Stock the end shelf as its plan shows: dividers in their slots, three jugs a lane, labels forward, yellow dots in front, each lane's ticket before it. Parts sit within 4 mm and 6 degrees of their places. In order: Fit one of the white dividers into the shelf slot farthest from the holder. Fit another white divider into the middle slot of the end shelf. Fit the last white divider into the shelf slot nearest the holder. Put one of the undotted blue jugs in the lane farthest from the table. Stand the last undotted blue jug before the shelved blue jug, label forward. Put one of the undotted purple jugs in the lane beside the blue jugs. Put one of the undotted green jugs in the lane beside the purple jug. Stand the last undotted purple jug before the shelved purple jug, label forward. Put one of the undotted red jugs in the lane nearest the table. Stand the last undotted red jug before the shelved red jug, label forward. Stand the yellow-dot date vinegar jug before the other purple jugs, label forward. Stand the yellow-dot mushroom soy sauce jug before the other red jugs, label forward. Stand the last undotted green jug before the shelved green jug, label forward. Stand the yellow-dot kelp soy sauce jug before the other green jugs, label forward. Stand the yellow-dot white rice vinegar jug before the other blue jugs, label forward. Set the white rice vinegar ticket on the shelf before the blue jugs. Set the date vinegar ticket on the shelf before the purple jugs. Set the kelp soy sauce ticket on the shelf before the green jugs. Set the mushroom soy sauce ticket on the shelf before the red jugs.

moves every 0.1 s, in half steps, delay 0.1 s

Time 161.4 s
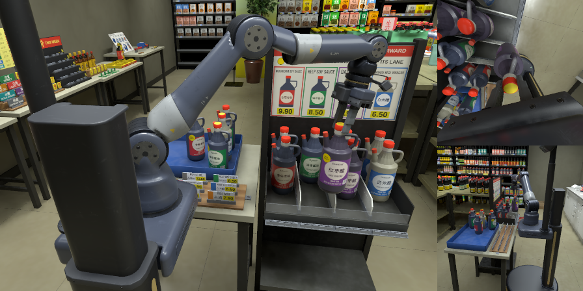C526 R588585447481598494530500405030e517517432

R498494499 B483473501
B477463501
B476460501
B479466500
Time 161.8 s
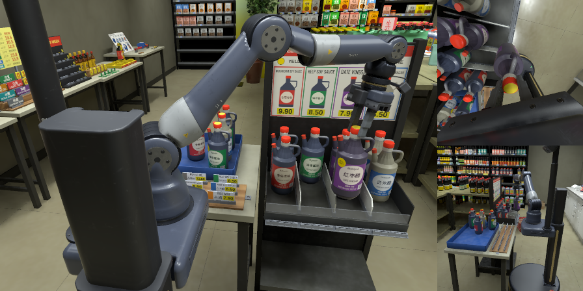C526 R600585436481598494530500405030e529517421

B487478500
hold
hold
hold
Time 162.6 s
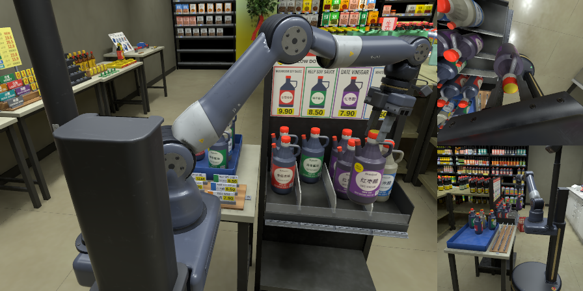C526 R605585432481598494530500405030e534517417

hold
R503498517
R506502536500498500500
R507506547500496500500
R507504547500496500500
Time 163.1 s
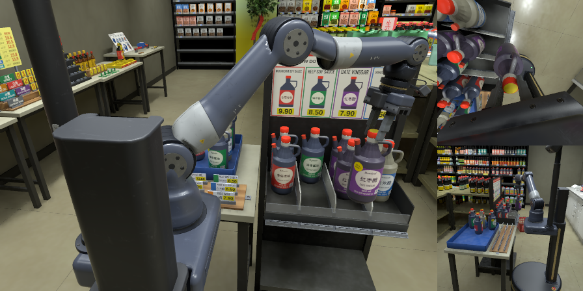C526 R606586438481598493531500405030e536520421

R505504541502496501500
R503500530
R501496513
R499494504
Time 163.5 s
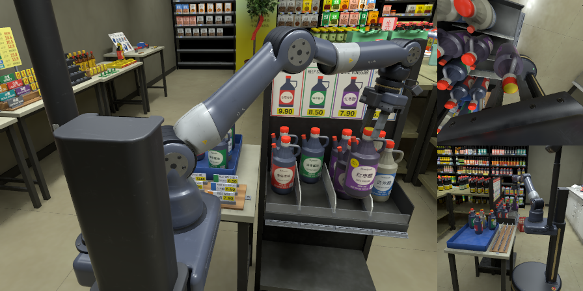C526 R608588446480598494533501406030e539524424

hold
hold
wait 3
R497512508
R495532516497498500500
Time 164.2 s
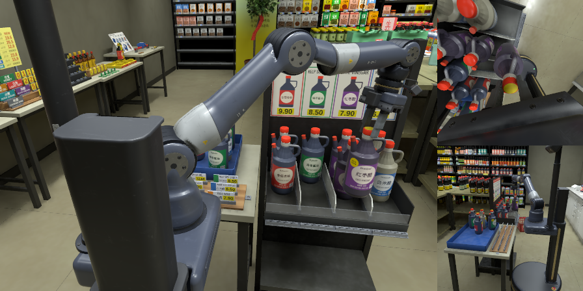C526 R608589446481598494533501406030e539525424

R494544518
R497544515
R497544508
R496542502
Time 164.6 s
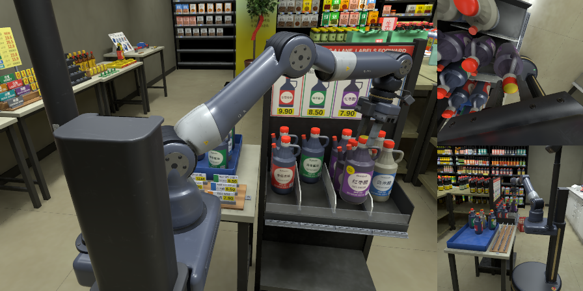C526 R608599450480598492534500406030e540528427

R497534500
R498528499
R498520499
R497512498
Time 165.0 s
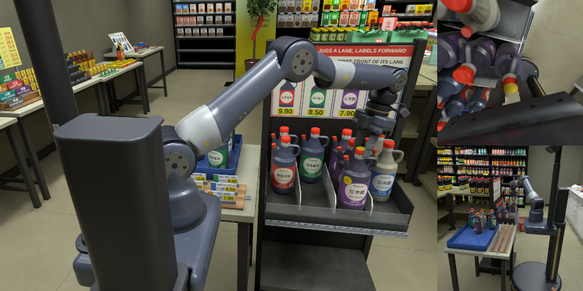C526 R608608450480598492534500406030e542530427

R498502499
R498496499
hold
hold
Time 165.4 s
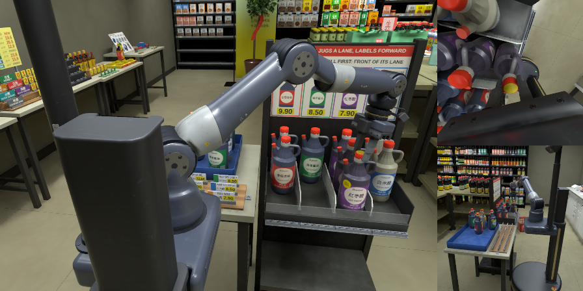C526 R608610450480598492534500406030e542531427

hold
R497500500500500500522
hold
hold
hold
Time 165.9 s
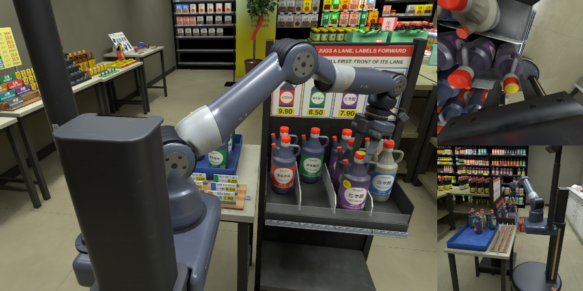C526 R608610450480598493534500406049e542531428

hold
hold
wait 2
R500482500
R506454502
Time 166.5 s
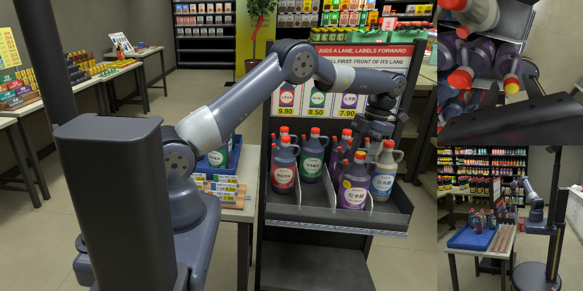C526 R608609450480598492534500406052e542531428

R487440515501500498500
R449446537502500497500
R413462555503498492500
R393482563503496492500
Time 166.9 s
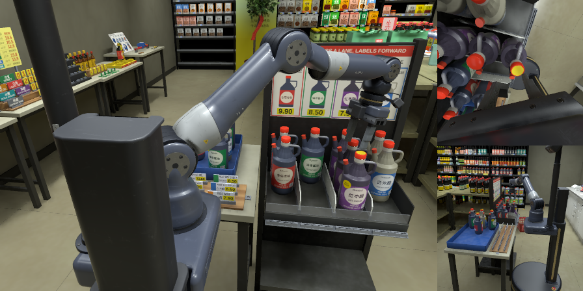C526 R598598457483598494535500406052e533520429

R385494562503496492500
R386498561504496491500
R386498561505496489500
R386500561504496491500
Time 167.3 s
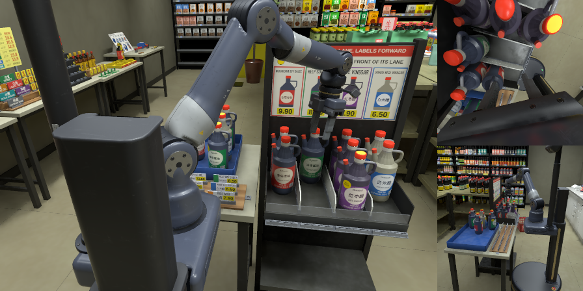C526 R574598471490599496537500407052e514505432

R386500561504496491500
R385498562506496492500
R387498564505496494500
R390498566505496494500
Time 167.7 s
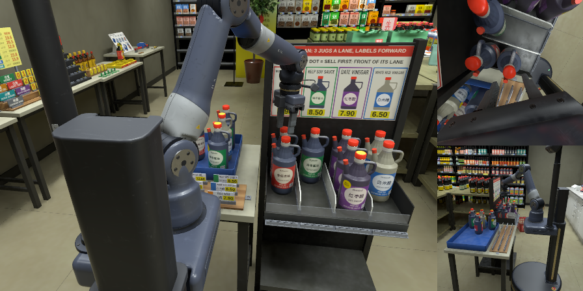C526 R546598487498600499540500409052e499498433

R394500571504496495500
R395500577
R400500580
R402500584
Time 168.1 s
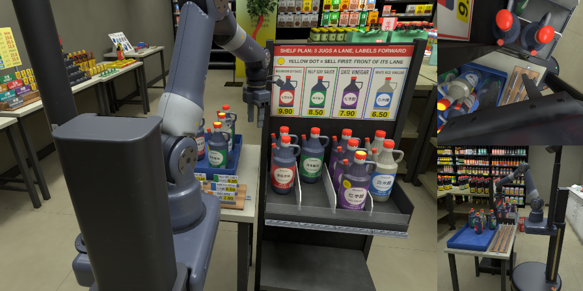C526 R526598502500600500542500409052e489497438

R403500585
R403500585
R402500584
R400500586
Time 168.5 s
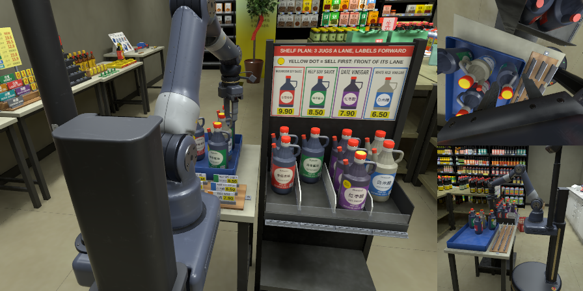C526 R504598520500600500542500409052e483501449

R402498584
R402500584
R409500577
R418500569
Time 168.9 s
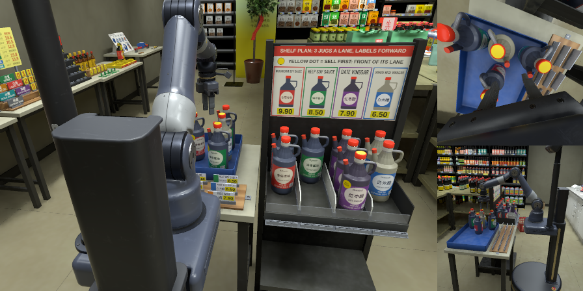C526 R483598539500600499542500409052e475509461

R436498555
R452498539
R471498523
R489500509
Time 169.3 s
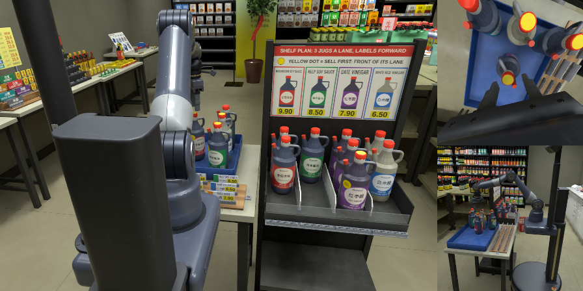C526 R472599548499600499542500409052e470515468

hold
R501498498
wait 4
R504498495
hold
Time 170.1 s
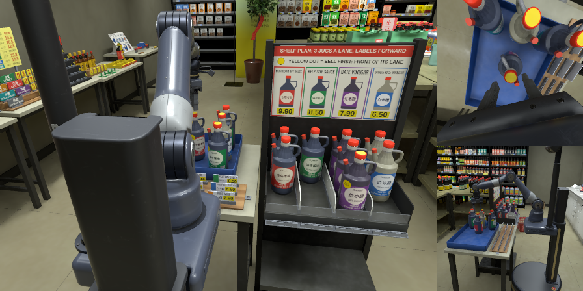C526 R471599549499600500542500409052e470515468

R502496497
hold
R502498497
hold
R501510498
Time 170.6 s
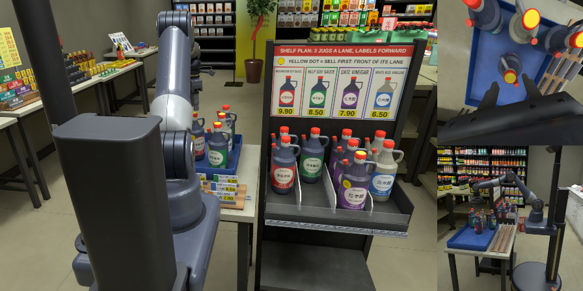C526 R472599548499600500542500409052e470515468

R500528497
R501542496
R501544496
R501532498
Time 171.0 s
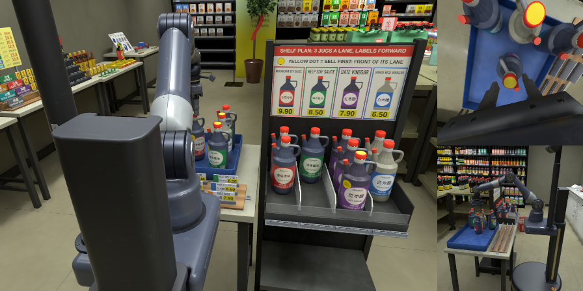C526 R472607548499600500542500409052e470517470

R501514498
hold
hold
hold
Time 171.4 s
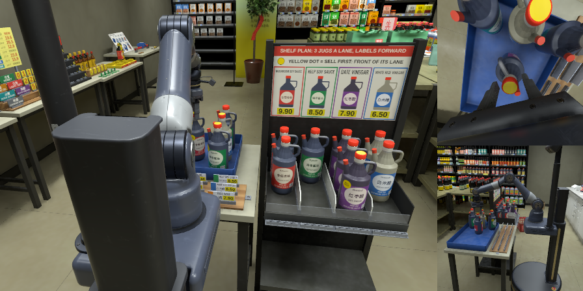C526 R472609549499600500542500409052e470517470

hold
R500498497500500500460
R500498497500500500460
R501498498500500500460
R502498497500500500460
R502498497500500500467
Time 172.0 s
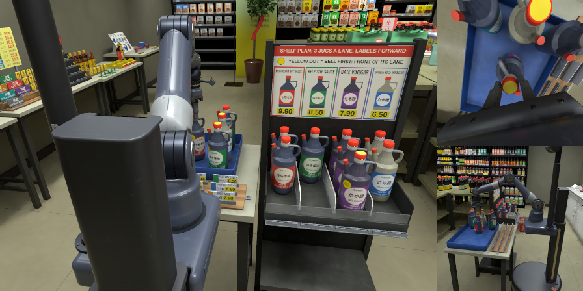C526 R472609549499600500542500409030e470518470

hold
R501482496
R501452496
R500410497500502500500
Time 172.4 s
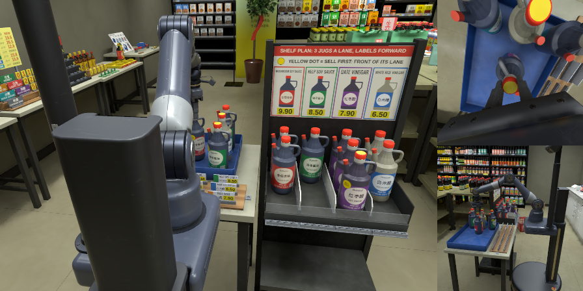C526 R472605548499600499542499409030e470516469

R499374492503504500500
R494386461503506500500
R486432413503510500500
R479472379500514500500
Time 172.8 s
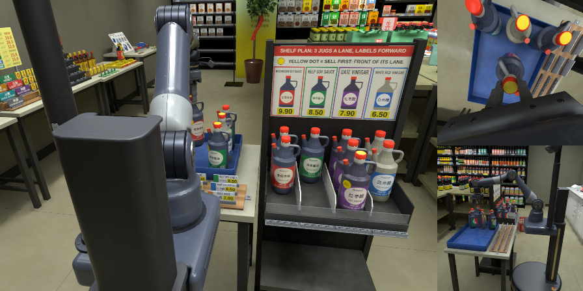C526 R471586542500600500538500408030e469505457

R478486368499516502500
R478492368497516500500
R479494366497518500500
R480492367500520500500
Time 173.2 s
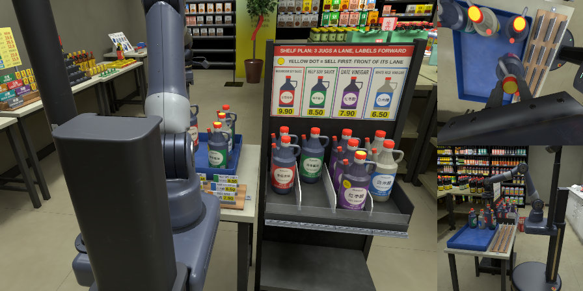C526 R465585514500600500527500404030e467492433

R488492367500520500500
R504492369497520500500
R530494374497520500500
R560496390500522500500
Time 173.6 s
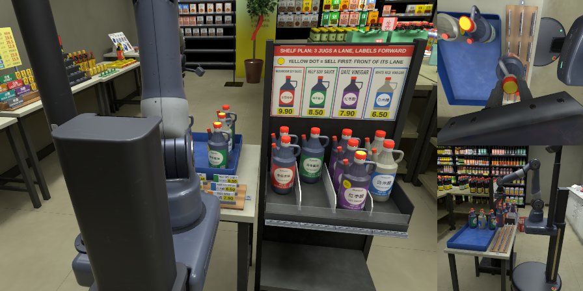C526 R464585486499600499512499401030e468487408

R590496410500522500500
R613498436500522500500
R627498459500522497500
R633498470500520497500
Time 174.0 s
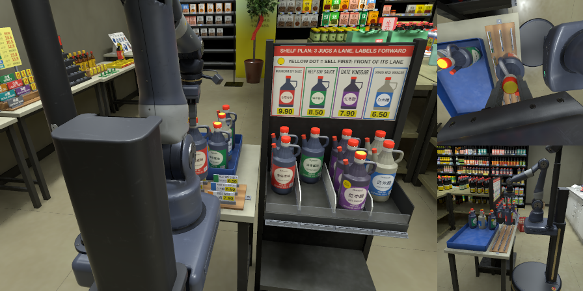C526 R484586468499600500495500400030e466487396

R634498476500520500500
R635498477500520500500
R634496479498518499500
R634496479498518499500
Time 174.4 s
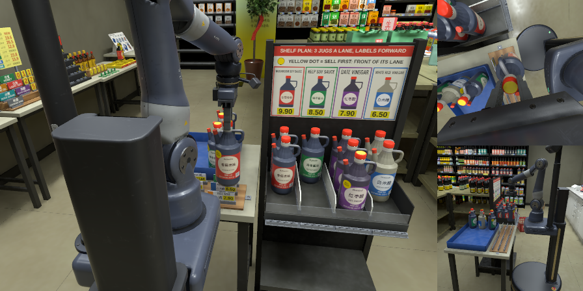C526 R512587462499600500480500402030e470487405

R637498478500518500500
R629498480501514498500
R615498482501512498500
R593496484500508500500
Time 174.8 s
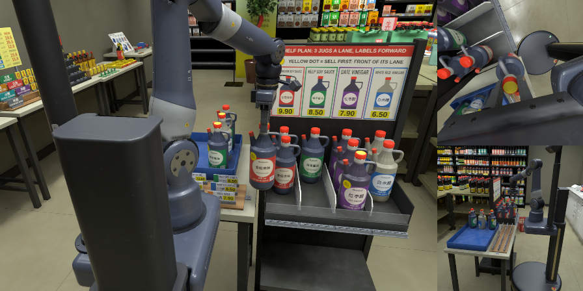C526 R540588458500600500469500405030e483489413

R569496486500506500500
R545496493
R520494497
R506492499500500500500
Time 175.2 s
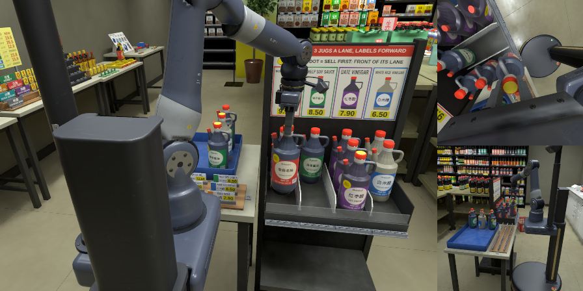C526 R553588456500600500465500406030e489490415

hold
hold
hold
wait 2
R496494502
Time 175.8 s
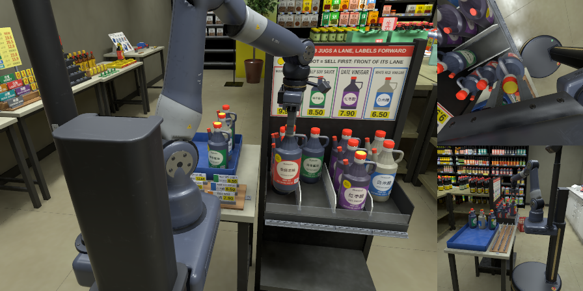C526 R553588455500600500465500406030e490491416

hold
hold
hold
R499514509
R500534517
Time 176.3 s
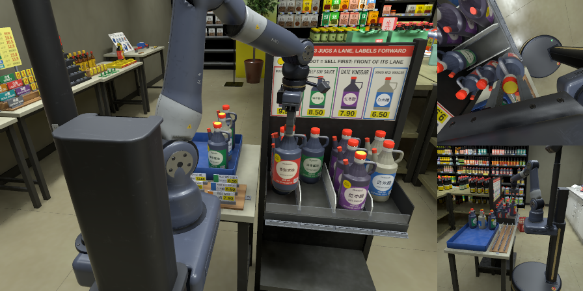C526 R553588456500600500465500406030e490491416

R499544519
R499544512
R499544504
R499544502
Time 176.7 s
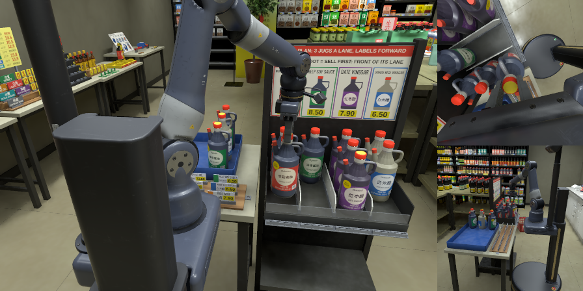C526 R553600460500600500465500406030e496493421

R499536502
R500528500
R498518499
R497512498
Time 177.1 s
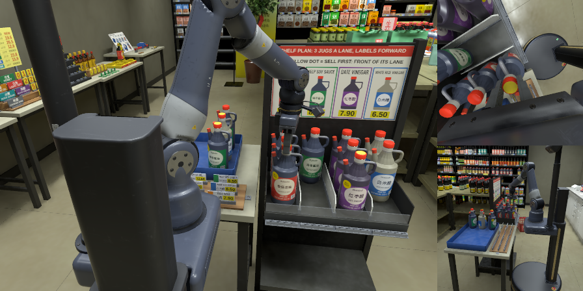C526 R553608460500600500465500406030e500495424

R498504499
hold
R498496499
hold
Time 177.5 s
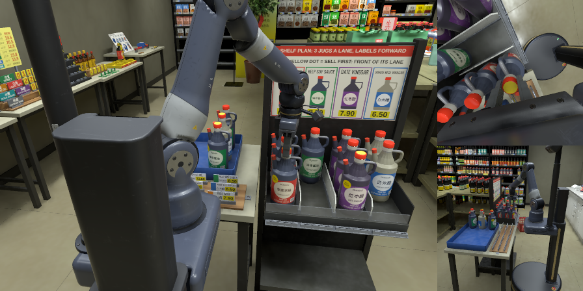C526 R553610460500600500465500406030e500496424

hold
R498502499500500500522
hold
hold
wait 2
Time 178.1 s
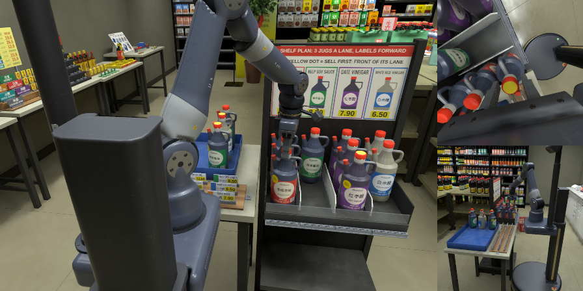C526 R553610460500600500465500406052e501496424

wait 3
R500486500
R500462500
R497448508
R489446522
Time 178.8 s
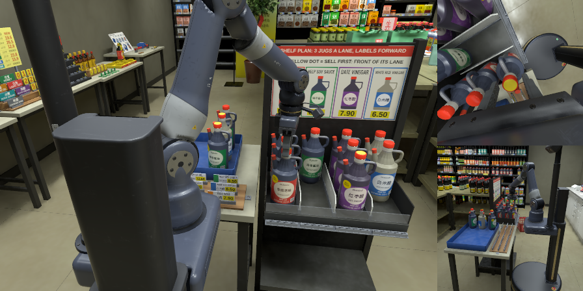C526 R553605460500600500465500406052e497494422

R486462532500498500500
R487482535
R492498529
hold
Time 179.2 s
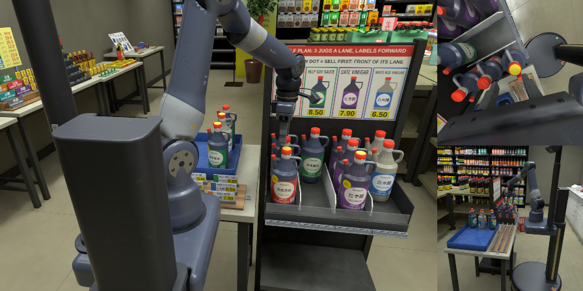C526 R550599467500600500466500406052e495494423

R499500502
hold
hold
hold
B502503500
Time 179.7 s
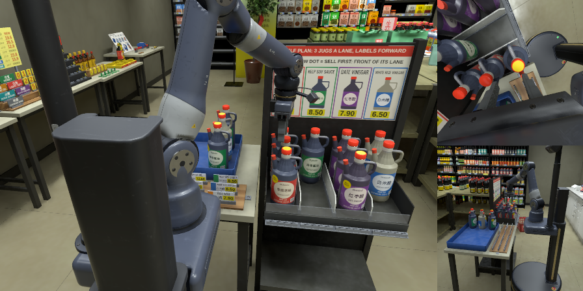C526 R550599468500600500466500406052e495494424

B508513500
B517526500
B525537499
B529543499
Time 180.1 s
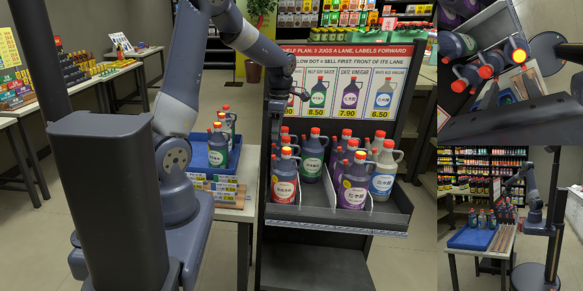C526 R542599476500600501466500406052e486494432

B529545500
B526541500
B522534500
B514521500
